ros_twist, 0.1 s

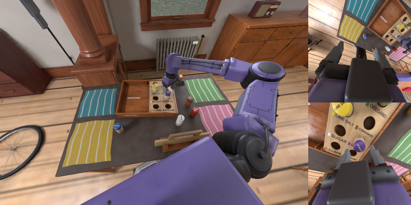R 489 -312 131, 1 0 -100, 26 -97 0, 60. L 535 149 541, 0 0 -100, 0 -100 0, 94. Base. Head -25 55. Camera 115 -31 640, 52 -24 -82, -42 -91 0

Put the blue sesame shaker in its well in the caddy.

right_twist: {linear: {x: 0.001, y: 0.000, z: 0.004}, angular: {x: 0.00, y: 0.00, z: 0.00}}
right_gripper: {position: 0.060}
left_twist: {linear: {x: 0.000, y: 0.000, z: 0.000}, angular: {x: 0.00, y: 0.00, z: 0.00}}
left_gripper: {position: 0.094}
cmd_vel: {linear: {x: 0.000, y: 0.000}, angular: {z: 0.00}}
head: {pan: 0.00, tilt: 0.00}
